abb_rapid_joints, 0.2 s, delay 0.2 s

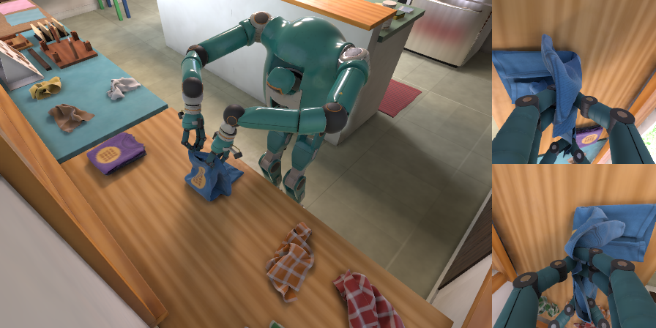R joints 80 34 -56 77 -111 80 51, 594 -40 967, 30 21 -93, -95 -5 -32, 0, tips 0 -5 142, 12 8 145, -12 7 144. L joints 87 43 -73 82 -100 68 62, 588 68 957, 30 -21 -93, 95 10 29, 0, tips 0 4 141, 12 -5 144, -12 -6 145. Torso joints 487. Base. Camera 1003 665 1761, -47 -48 -74, -71 70 0
T_ROB_R: MoveAbsJ [79.8,33.8,-55.5,77.2,-111.4,79.6,50.6], vmax, fine, tool0;
T_ROB_R: g_MoveTo 0.0;
T_ROB_R: Set_thumb [0.0,-4.7,141.7];
T_ROB_R: Set_index [11.5,7.6,144.5];
T_ROB_R: Set_middle [-11.5,7.3,144.3];
T_ROB_L: MoveAbsJ [87.2,42.8,-72.8,81.6,-99.6,67.5,62.4], vmax, fine, tool0;
T_ROB_L: g_MoveTo 0.0;
T_ROB_L: Set_thumb [0.0,4.3,141.5];
T_ROB_L: Set_index [11.5,-5.5,144.1];
T_ROB_L: Set_middle [-11.5,-6.2,144.8];
Set_torso [487.1];
Set_base [0.0,0.0,0.0];

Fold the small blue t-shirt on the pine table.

T_ROB_R: MoveAbsJ [79.0,34.8,-55.5,78.4,-111.6,79.2,50.6], vmax, fine, tool0;
T_ROB_R: Set_thumb [0.0,16.0,128.8];
T_ROB_R: Set_index [11.5,-9.8,136.2];
T_ROB_R: Set_middle [-11.5,-10.7,135.2];
T_ROB_L: MoveAbsJ [86.9,42.1,-72.9,82.3,-101.3,67.1,68.9], vmax, fine, tool0;
T_ROB_L: Set_thumb [0.0,-15.4,129.3];
T_ROB_L: Set_index [11.5,10.6,135.8];
T_ROB_L: Set_middle [-11.5,12.4,135.4];
Set_base [0.2,0.0,0.0];
